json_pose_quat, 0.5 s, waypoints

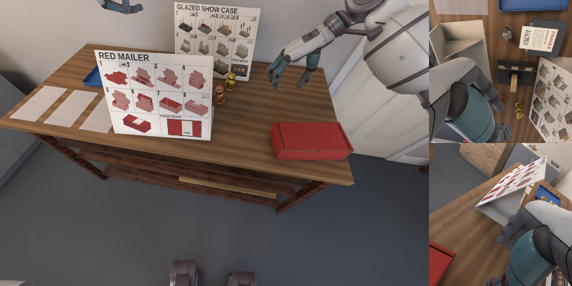R 709 -236 970, -5 0 -100, -2 100 0, 62, tips 21 17 153, 30 100 155, 6 99 155. L 913 280 1137, 31 -89 -34, 38 -21 90, 12, tips 22 -35 153, 24 -81 154, 8 -54 93. Base. Camera 216 2 1344, 54 2 -84, 3 -100 0
{"right": {"position": [0.709, -0.236, 0.970], "rotation": [0.023, 0.008, -1.000, 0.001], "gripper": 0.062, "thumb": [0.021, 0.017, 0.153], "index": [0.030, 0.100, 0.155], "middle": [0.006, 0.099, 0.155]}, "left": {"position": [0.913, 0.280, 1.137], "rotation": [0.573, 0.778, 0.256, 0.013], "gripper": 0.012, "thumb": [0.022, -0.035, 0.153], "index": [0.024, -0.081, 0.154], "middle": [0.008, -0.054, 0.093]}, "base": [0.000, 0.000, 0.000]}

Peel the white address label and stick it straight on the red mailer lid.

{"right": {"thumb": [0.020, 0.017, 0.153]}, "left": {"position": [0.913, 0.279, 1.137], "index": [0.023, -0.082, 0.155]}, "base": [0.027, 0.069, -0.002]}
